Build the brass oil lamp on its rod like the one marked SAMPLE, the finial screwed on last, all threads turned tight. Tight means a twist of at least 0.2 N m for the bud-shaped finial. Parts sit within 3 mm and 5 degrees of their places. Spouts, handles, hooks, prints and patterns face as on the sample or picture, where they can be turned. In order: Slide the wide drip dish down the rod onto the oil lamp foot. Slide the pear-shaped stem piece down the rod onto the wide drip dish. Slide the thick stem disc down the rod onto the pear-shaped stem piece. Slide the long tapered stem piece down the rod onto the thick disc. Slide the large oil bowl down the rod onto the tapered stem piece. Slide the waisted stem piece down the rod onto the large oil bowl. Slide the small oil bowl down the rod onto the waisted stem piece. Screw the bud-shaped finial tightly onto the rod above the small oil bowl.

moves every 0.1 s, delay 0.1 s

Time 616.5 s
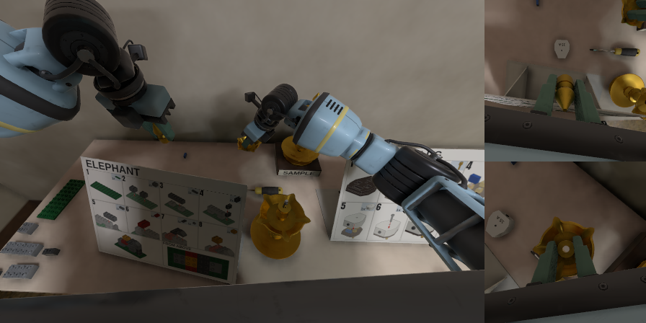C549 R504611365466590528561499579023e581573300 L453572329507596526597500476025e386547283 E497549

R512480466500482500500
R512480466500482500500
R511482466499482500500
R511482466499482500500
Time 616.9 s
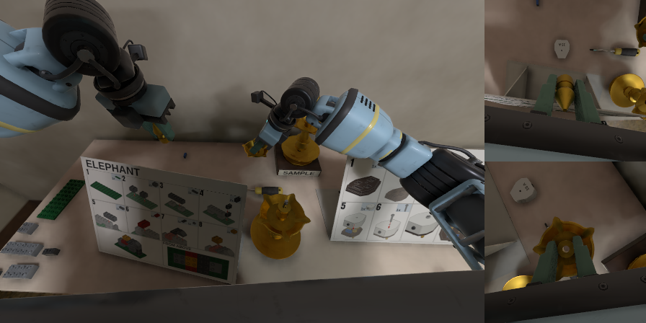C549 R510603350460590517538499592023e593571296 L453572329507596526597500476025e386547283 E497549

R511482467500482500500
R511482467500482500500
R511483468500482500500
R511483468499482501500
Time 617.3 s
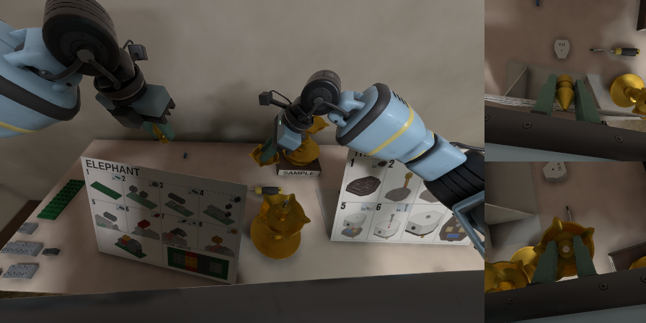C549 R514596337457590507516499599023e601569293 L453572329507596526597500476025e386547283 E497549

R510484469499482501500
R510486472500484500500
R507489479500487500500
R505492486500491500500
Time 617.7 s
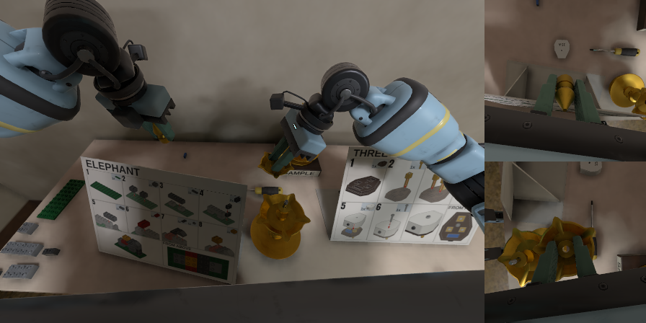C549 R519589322457590494486500599023e607567290 L453572329507596526597500476025e386547283 E497549

R502496493
hold
R500499500499500500500
hold
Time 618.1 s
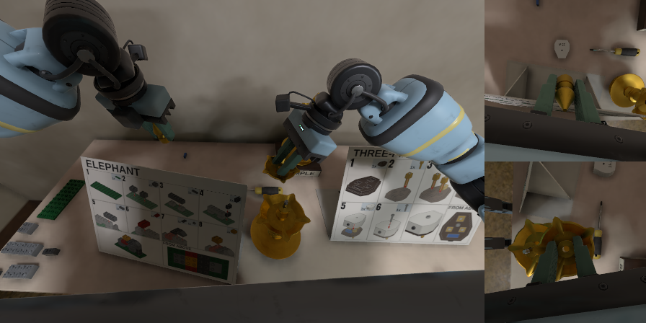C549 R521587318457590491479500598023e608566290 L453572329507596526597500476025e386547283 E497549

hold
R501500489
R503501476
R505502465
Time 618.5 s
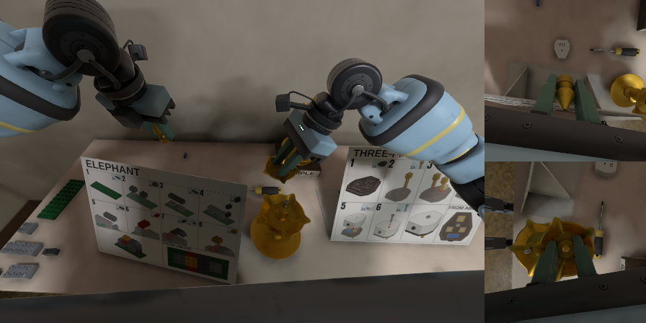C549 R521587316457590490478500598023e608566289 L453572329507596526597500476025e386547282 E497549

R506502460
R504503469
R502506482
R501507493
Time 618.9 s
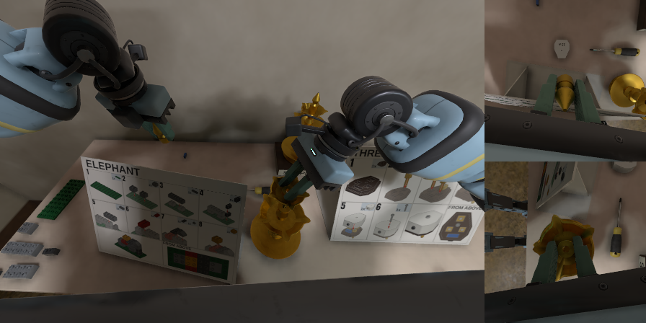C549 R523588302457590491479500598023e614568285 L453572329507596526597500476025e386547283 E497549

R500506498
R500506500
R500506500
hold
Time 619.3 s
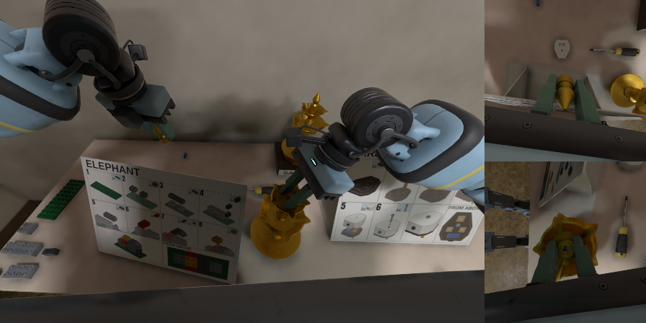C549 R523591299457590491479500598023e615569283 L453572329507596526597500476025e386547283 E497549

hold
hold
R500505500
R500511500
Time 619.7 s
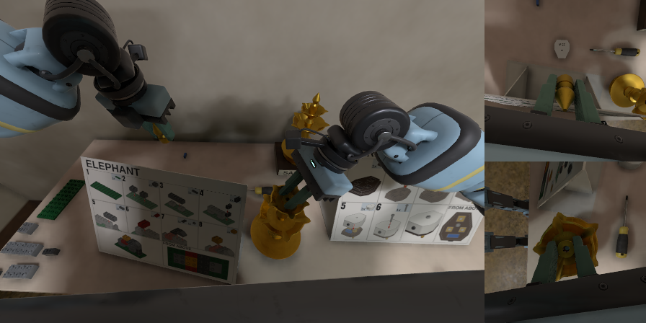C549 R523592300458590491479500598023e615570283 L453572329507596526597500476025e386547283 E497549

R500512500500500501500
R500510500
R500505499
hold
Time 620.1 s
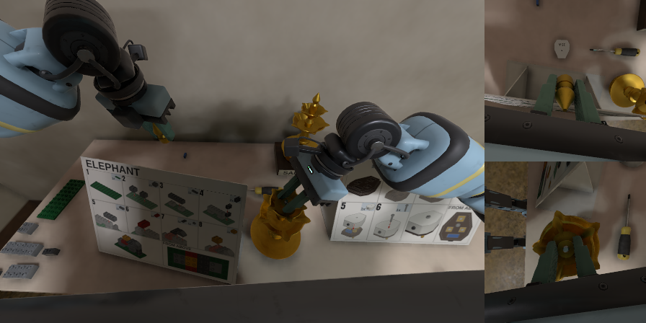C549 R523597300457590491479500598023e616572281 L453572329507596526597500476025e386547283 E497549

hold
R500500500500500500510
R500500500500500500509
hold
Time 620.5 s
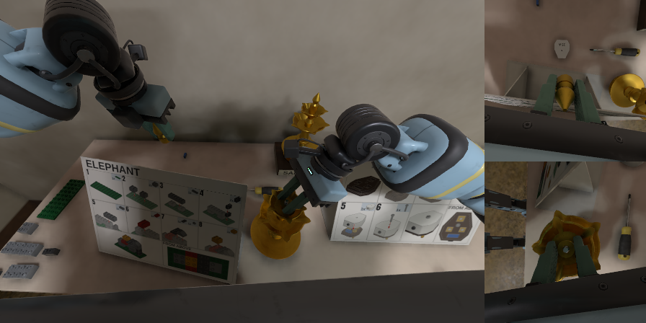C549 R523597300457590491479500598031e616572281 L453572329507596526597500476025e386547283 E497549

hold
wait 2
R508493502 L510500497499500500500e506493504
R517484504500500500503 L523501495498500501500e512487509
R527475506500502499500 L536502492497500501500e524489516
